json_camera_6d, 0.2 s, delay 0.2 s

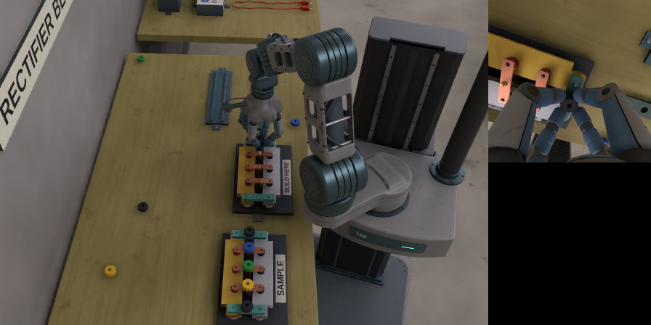R 44 -72 1482, -1 67 74, 47 -66 60, 23, tips 0 -21 158, 21 0 158, 0 20 159, -21 0 158. Base. Camera 1122, 1 -67 -75
{"arm": {"position": [0.044, -0.072, 1.482], "rotation": [-0.885, -0.355, 0.301, 0.465, -0.655, 0.595], "gripper": 0.023, "thumb": [0.000, -0.021, 0.158], "index": [0.021, 0.000, 0.158], "middle": [0.000, 0.020, 0.159], "ring": [-0.021, 0.000, 0.158]}, "base": [0.000, 0.000, 0.000]}

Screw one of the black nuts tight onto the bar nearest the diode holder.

{"arm": {"position": [0.044, -0.070, 1.482], "rotation": [-0.763, -0.489, 0.423, 0.647, -0.562, 0.515], "gripper": 0.004, "thumb": [0.000, 0.009, 0.137], "index": [-0.023, 0.000, 0.123], "middle": [0.000, -0.025, 0.122], "ring": [0.023, 0.000, 0.124]}, "base": [0.000, 0.000, 0.000]}
